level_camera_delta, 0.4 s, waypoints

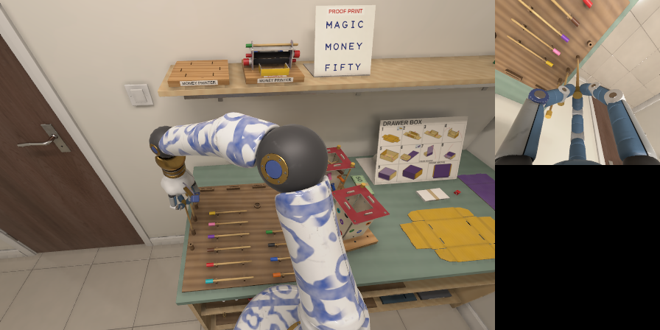R -205 551 417, -6 100 7, -97 -4 -23, 8, tips 0 -13 146, 11 6 146, -10 6 146. Base. Head -2 43. Camera 1564, 0 68 73, 100 0 0

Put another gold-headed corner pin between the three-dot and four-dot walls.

R644442518499531500498t500518489i477487483m522487483 B500500500
